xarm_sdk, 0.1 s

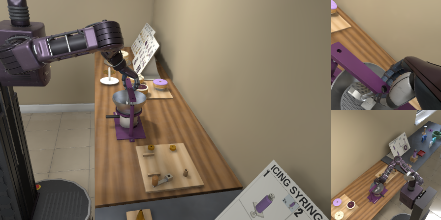R 466 58 213, -1 -1 -100, 100 4 -1, 23, tips 12 21 105, 18 56 106, 3 57 105, -11 58 102, -23 53 92. Base. Camera 364 -1036 707, 22 85 -48, 97 -20 10
arm.set_servo_cartesian([466.0, 58.0, 213.2, -179.7, 0.3, 92.5])
arm.set_gripper_position(247)
arm.move_thumb(12.0, 20.8, 104.5)
arm.move_index(17.6, 56.4, 105.6)
arm.move_middle(3.4, 57.2, 105.0)
arm.move_ring(-10.8, 57.7, 102.4)
arm.move_little(-23.4, 53.4, 91.8)
base.move(0.0, 0.0, 0.0)

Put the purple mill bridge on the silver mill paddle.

arm.set_servo_cartesian([465.9, 58.3, 206.8, -179.6, 0.3, 92.4])
arm.set_gripper_position(90)
arm.move_thumb(12.5, 35.0, 101.2)
arm.move_index(16.9, 47.3, 102.4)
arm.move_middle(3.4, 53.2, 103.0)
arm.move_ring(-10.8, 57.4, 103.1)
arm.move_little(-23.4, 53.6, 91.8)
base.move(0.1, 0.0, 0.0)
